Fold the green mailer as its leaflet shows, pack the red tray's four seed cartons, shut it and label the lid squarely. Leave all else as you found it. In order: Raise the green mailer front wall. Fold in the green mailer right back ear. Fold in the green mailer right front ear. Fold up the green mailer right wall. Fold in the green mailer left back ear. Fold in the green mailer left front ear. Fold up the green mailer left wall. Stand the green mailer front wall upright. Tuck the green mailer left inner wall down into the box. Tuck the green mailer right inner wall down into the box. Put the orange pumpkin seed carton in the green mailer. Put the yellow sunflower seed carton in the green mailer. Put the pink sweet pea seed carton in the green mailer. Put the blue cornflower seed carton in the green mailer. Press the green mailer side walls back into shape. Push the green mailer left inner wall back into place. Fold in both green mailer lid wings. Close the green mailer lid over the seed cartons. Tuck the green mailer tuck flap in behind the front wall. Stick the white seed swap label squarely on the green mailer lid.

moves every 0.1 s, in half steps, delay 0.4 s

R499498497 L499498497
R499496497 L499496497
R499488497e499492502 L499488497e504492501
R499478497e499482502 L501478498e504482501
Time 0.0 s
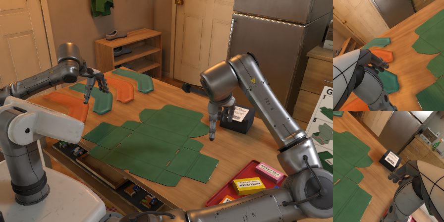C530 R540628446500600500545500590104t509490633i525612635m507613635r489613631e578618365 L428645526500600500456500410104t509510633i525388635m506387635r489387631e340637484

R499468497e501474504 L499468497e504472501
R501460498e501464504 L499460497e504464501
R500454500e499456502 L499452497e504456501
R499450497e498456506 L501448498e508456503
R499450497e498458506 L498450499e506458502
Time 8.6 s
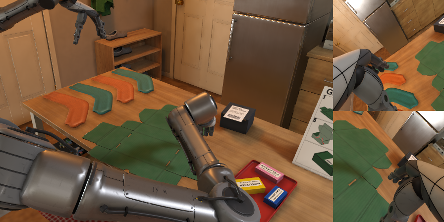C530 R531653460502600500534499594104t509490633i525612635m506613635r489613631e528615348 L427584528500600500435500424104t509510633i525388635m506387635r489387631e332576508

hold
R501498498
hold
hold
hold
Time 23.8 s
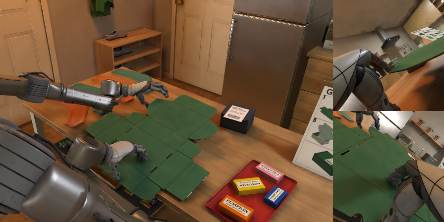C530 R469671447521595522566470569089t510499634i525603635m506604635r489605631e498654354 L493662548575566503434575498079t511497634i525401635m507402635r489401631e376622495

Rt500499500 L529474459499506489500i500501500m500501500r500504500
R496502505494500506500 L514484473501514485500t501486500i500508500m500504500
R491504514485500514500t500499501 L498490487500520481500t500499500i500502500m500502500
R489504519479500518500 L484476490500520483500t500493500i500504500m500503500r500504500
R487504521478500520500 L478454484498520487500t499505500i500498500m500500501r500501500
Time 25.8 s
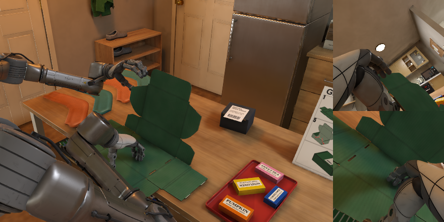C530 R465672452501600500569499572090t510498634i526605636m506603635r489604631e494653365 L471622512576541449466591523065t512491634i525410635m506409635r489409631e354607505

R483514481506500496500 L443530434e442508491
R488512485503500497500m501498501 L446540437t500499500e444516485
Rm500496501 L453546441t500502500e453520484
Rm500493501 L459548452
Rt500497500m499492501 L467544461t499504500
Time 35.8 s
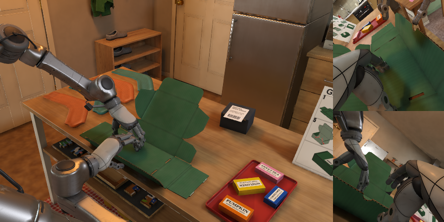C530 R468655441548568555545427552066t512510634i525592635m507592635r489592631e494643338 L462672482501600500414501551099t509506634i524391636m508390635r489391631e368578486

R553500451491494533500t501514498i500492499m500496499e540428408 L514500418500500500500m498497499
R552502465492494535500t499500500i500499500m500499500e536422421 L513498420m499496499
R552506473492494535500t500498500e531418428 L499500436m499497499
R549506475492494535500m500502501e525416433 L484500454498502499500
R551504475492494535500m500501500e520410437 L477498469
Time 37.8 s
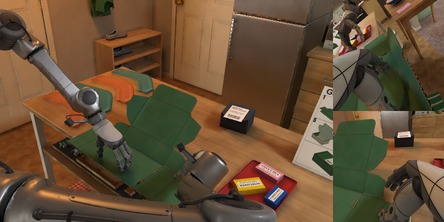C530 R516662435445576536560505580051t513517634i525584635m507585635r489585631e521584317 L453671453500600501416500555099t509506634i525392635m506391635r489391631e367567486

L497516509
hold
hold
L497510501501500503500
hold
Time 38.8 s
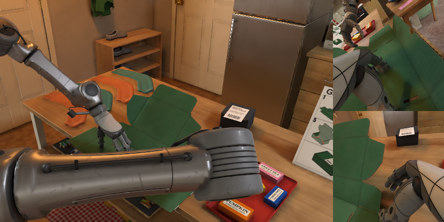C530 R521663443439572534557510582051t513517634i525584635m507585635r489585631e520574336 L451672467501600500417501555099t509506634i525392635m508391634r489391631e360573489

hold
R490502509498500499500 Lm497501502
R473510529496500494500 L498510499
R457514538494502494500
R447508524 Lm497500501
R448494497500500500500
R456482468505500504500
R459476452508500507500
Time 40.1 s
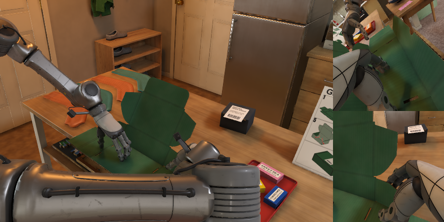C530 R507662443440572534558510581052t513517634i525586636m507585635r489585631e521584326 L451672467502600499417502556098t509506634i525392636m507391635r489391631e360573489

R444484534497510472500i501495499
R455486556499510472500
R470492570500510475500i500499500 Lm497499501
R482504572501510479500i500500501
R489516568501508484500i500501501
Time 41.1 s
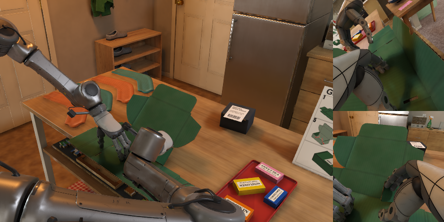C530 R487659453468586541569492572050t513517634i525582635m507585635r489585631e517605331 L451672467502600499417502556098t509506634i525392636m506391635r489391631e360573489

R501496492500500500500
R506470464497496503500
R518456443494494511500 Lm498500501
R535460434495490520500
R553472434499488527500e525426428
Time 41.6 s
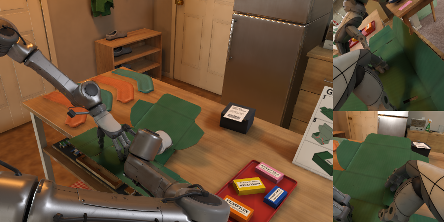C530 R488665461471586543570488571051t513517634i525584635m507584635r489585631e513611339 L451672467502600499417502556098t509506634i525392635m506391635r489391631e360573489

R569480435501488528500e519424433
R572484432502490524500
R555490420507496515500
R525504409510502508500
R485522404512508502500
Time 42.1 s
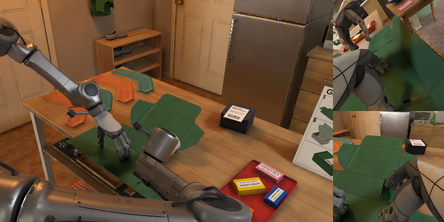C530 R492657450461584539567497574051t513517634i525584635m507584635r489585631e519598325 L451672467502600500417502556099t509506634i525392636m506391635r489391631e360573489

R455532402513512498500
R443536402516514497500
R440534418516512497500
R431534455511510498500e444590442
R436528497507506498500
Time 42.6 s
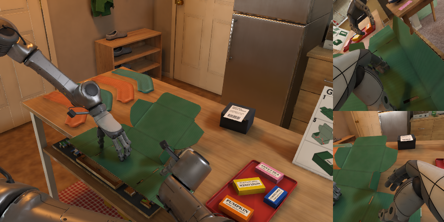C530 R503656427449574543565501576051t513517634i525584635m507584635r489585631e518595301 L451672467501600500417501555098t509506634i525392636m507391635r489391631e360573489

R457514532504502499500 Lm498499500
R487500550
R515486554
R530480553 Lm498500501
R529482557
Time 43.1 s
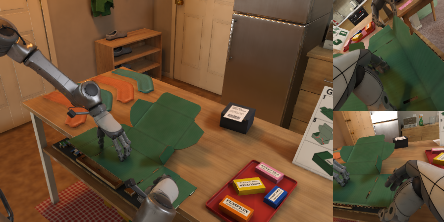C530 R488665411456571555572491569051t513517634i525584635m507584635r489585631e504618280 L451672467501600500417501555098t509506634i525392636m506391635r489391631e360573489

R515486562495500496500 Lm499500502
R492486567488498492500t500503500e535468588
R469482559481494487500e537454595
R448478539475494485500
R430482518475494485500t501503500 Lm500501502
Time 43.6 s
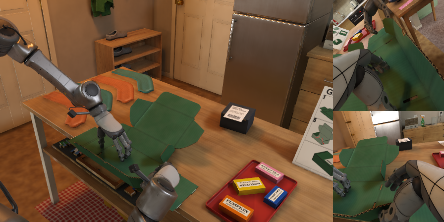C530 R491662425455570556572490569053t513515634i525584635m507584635r489585631e508620293 L451672467501600500417501555099t509506634i525392635m505391634r489391631e361573489

R423492501479494488500
R429506492483494494500
R439518487488496498500 Lm500501501
R450526487
R462526489497498501500t500498500 Lm501502501
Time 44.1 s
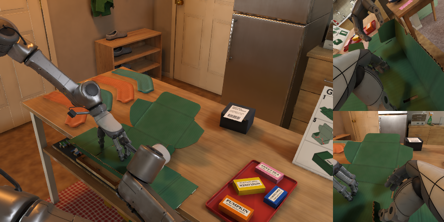C530 R482659437461582542568495573051t513518634i525584635m507584635r489585631e515611314 L451672468501600500417501555099t509506634i525392635m506390635r489391631e360573489

R473520493e493516508
R485510495t499497500
R504496499501500498500t499496501
R533472503503502499500
R559458499508504501500t499496500
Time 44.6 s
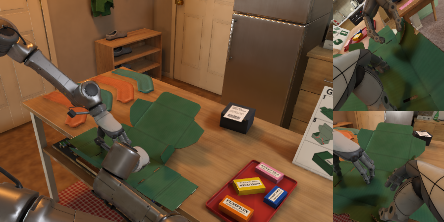C530 R468664434462587533565500576048t514520634i525584635m507584635r489585631e514616321 L451672468502600500416502555099t509506634i525392635m506390636r489391631e360573489

R572464482519506507500
R575474460524508510500t500499500e496490401 Lm500503501
R578478438522506510500t500501500e492478387
R572482432518504502500e486480394
R548490440519502488500t500502500e477504414
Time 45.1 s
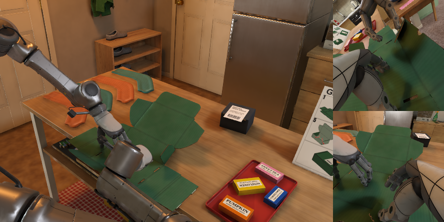C530 R473660434463586535566498575052t513516635i525584635m507584635r489585631e515612318 L451672468502600500416502555099t509506634i525392636m506390635r489391631e360573489

R525498453520502473500 Lm501503501
R508504465518502466500
R502508471516502465500
R498510474516502465500
R496510475516502465500
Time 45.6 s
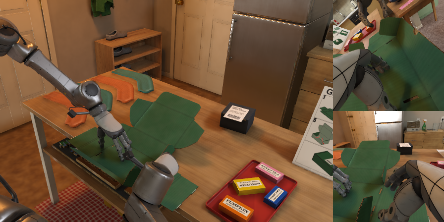C530 R491654421463577552569486571052t513516634i525584635m507584635r489585631e512609292 L451672468502600500416501555099t509506634i525392635m506391635r489391631e360573489

R496508475516502465500 Lm501503501
R498508476518500466500e445560464
R497510478518500466500e438562466
R498510476516502465500e429566467
R496510475516502465500e418570468
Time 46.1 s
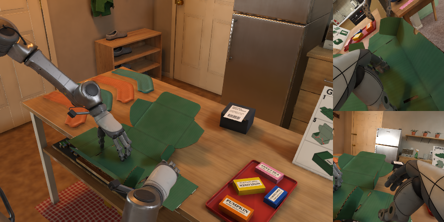C530 R493656414486577562562458566051t513517634i525584635m507584635r489585631e502622279 L451672468502600500416501555099t509506634i525392635m506391635r489391631e360573489

R496510480514500471500e424562474
R498508489508500484500e453538488
Re484516499
R500500500 Lm501504501
hold
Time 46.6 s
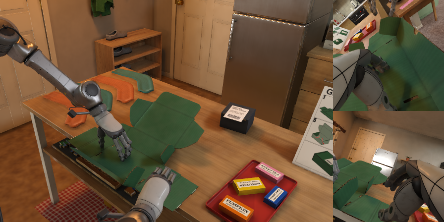C530 R494657407512566574543429556051t513517634i525584635m507584635r489585631e485637270 L451672468501600500416501555099t509506634i525392636m506391635r489391631e360573489

R497500497504500495500
R498502487508500482500e467520491
R499508478512502470500e480506485
R500512477516502465500e508484488 Lm501504502
R498510480514500471500e522476493
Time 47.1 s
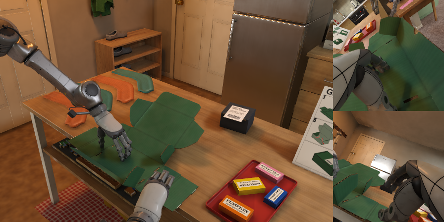C530 R494658406516563576537425554051t513517634i525584635m507584635r489585631e479642268 L451672468501600500416501555099t509506634i525392635m507391635r489391631e360573489

R499504489508498484500e518482498
Re510494501
hold
hold
R512532508
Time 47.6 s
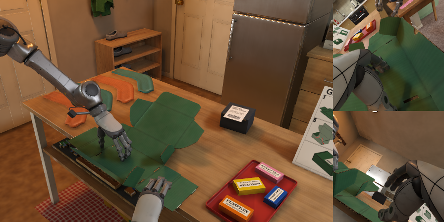C530 R495660401531548582519412545051t513517634i525584635m507584635r489585631e476642264 L451672468501600500416501555099t509506634i525392635m507391635r489391631e360573489

R526562517498498499500
R530556529498496499500
R529530538
R522498535497496501500
R514470528495496502500
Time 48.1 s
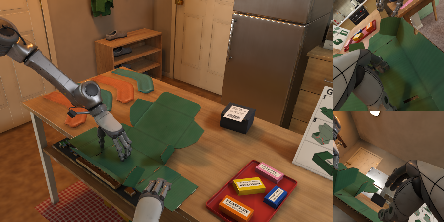C530 R496663402531547583517412544051t513517634i525584635m507584635r489585631e478641266 L451672468502600500416501555099t509506634i525392636m506391635r489391631e360573489

R503448522490494503500
R495436520490492503500
R491432520490490503500e513488505 Lm500504501
R490434524490488503500e505500510
R486442527491490501500e494516517
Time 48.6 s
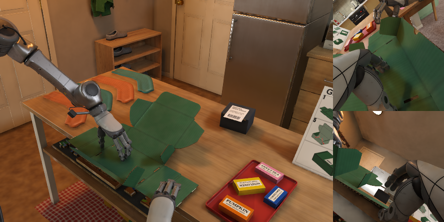C530 R503668410528548583515412546051t513517634i525584635m507584635r489585631e486641275 L451672468502600500416502555098t509506634i525392636m507391635r489391631e360573489

R481450530494490500500t500502499e459560528
R477452530496488501500e418600548
R474454531495486502500e436582558
R466454537496482501500t500503500e494528553
R463460540496476501500e541490548
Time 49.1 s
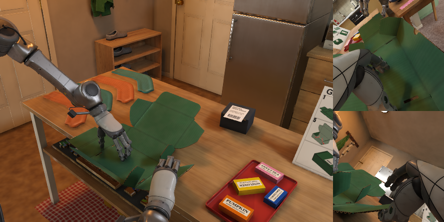C530 R501653416519557580513418555053t513516634i525584635m507584635r489585631e487640276 L451672468502600500416501555098t509506634i525392636m506391635r489391631e360573489

R460466541496472501500e554476546 Lm501504501
R459472545496468501500e545480554
R456478548496468501500t500503500e531492564
R452484547496468501500e518502570
R452492547494468500500e511506573
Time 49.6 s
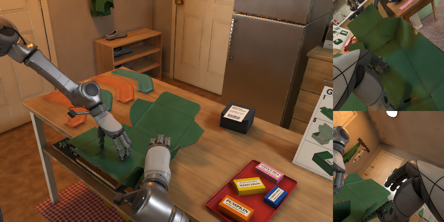C530 R493642425507561579505421561052t513516634i525584635m507584635r489585631e480653288 L451672468502600500416501555099t509506634i525392636m506391635r489391631e360573489

R452500547494468498500e507506577
R453510545494466498500t500501500
R454518541494466498500
R458522536494470498500
R465522528494474498500
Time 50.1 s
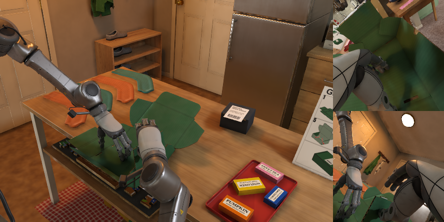C530 R481637437484565575487424563050t513518634i525584635m507584635r489585631e488651304 L451672468501600500416501555099t509506634i525392635m506391635r489391631e360573489

R478516514496484499500
R499502497500498500500t500501500 Lm501504502
R519488481502514501500t500499500
R538478464506528502500
R549476456508534503500
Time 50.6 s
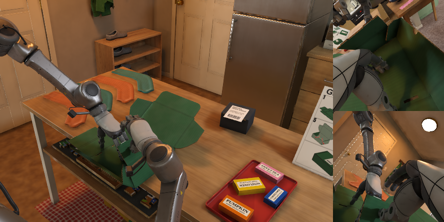C530 R469642447465569564467428561051t513518634i525584635m507584635r489585631e489651321 L451672468501600500416501555099t509506634i525392635m506391635r489391631e360573489

R553482451508536503500t500498500e489504428
R551490450508538503500
R547502449508538503500
R549510445506538500500
R551514439506536500500
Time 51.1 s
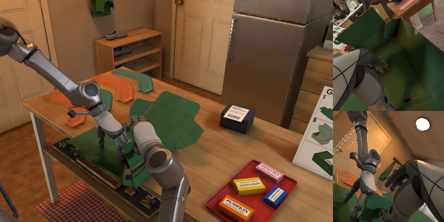C530 R476639441474567570476426563051t513518634i525584635m507584635r489585631e489651312 L451672468502600500416501555099t509506634i525392635m507391636r489391631e360573489

R551516433506536500500
R553522427506534500500e453508427 Lm500505501
R545520437504526499500e446520449
R522512465501514498500e463518479
R505502491e488508498
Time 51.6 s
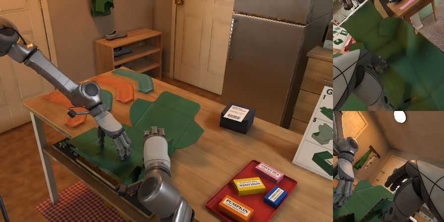C530 R491639427499562578499422562052t513517634i525584635m507584635r489585631e484650291 L451672468502600500416502555099t509506634i525392635m507391636r489391631e360573489

Re501502504 Lm501504501
R499500502500500500500
hold
hold
R492484497514504496500 Lt500497500i500503500m500505500r500503500
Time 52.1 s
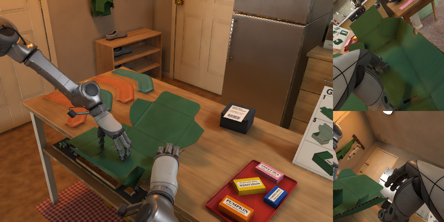C530 R500643415514560579510420559052t513517634i525584635m507584635r489585631e475653279 L451672468502600500416501555098t509506634i525392636m506391635r489391631e360573489

R491470497528510493500 Lt501494500i500506500m500507500r500506500
R491466495532514492500 Lt501491500i500509500m500510500r500509500
R490464499532516492500 Lt502489500i500510500m500513501r500510500
R483466511523522495500 Lt502488500i500511500m500514501r500511500
R471464528510524501500 Lt502487500i500512500m500513501r500511500
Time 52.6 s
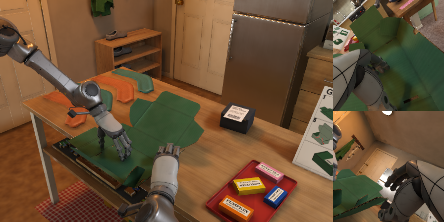C530 R500642415515557581510418556052t513517634i525584635m507584635r489585631e472655280 L451672468501600500416501555097t509506634i525393636m506392635r489391631e360573489

R458458541505514504500e697400443 L493506502t502487501i500512500m500513501r500511500
R473482522498510506500e732348459 L493502502t502489500i500505500m500512500r500505500
R497510503487514506500e678360487 L490498503t501496500i500505500m500512500r500504500
R503510497484516503500e593420507 L488494504t500501500i500501500m500499500
R490500509485512506500 L485490506t500493500i499508500m500499500r500502500
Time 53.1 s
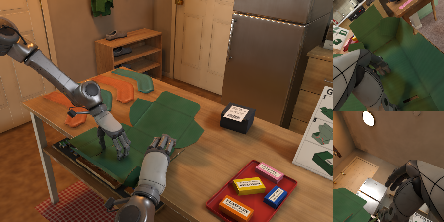C530 R497632418531538587514408535052t513517634i525584635m507584635r489585631e454668289 L451672468501600500416501555075t511494633i525406635m506400635r489407631e361573489

R478492526482516509500 L473490516t500490500i499508500m500499500
R471492536477520511500 L462496529t501489499m500503500
R466496543472522514500 L455500537t500503500i500497500
R465496545471520516500 L455500537m500504500
R464500543471516517500e501516621 L453500537i501496500m500505500r500501500
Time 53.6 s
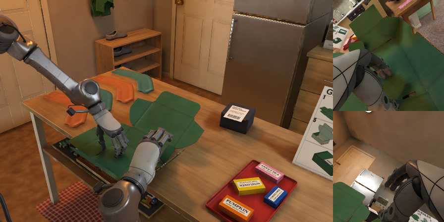C530 R495632421537545581522411539052t513517634i525584635m507584635r489585631e490643286 L450671469500600500416499555058t513486634i525413635m506410635r489414631e359571489

R465508539470512519500e498508616 L453500537m500504500
R468516538471506522500e494504597 L454500535
R471524534473502524500e492500580 L459500532
R474528531474498525500e494496566 L474498521
R477532530476496528500e496496556
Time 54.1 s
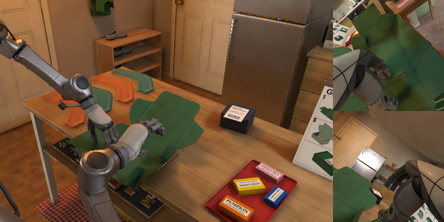C530 R488632430542566562540425552052t513517634i525584635m507584635r489585631e492648313 L440671477500600501416499555051t513482634i524416635m506413635r489414631e349571491

R477532530476494528500
R477534530476494528500
R477534530476494528500
R477534530476494528500
R477536530476494526500
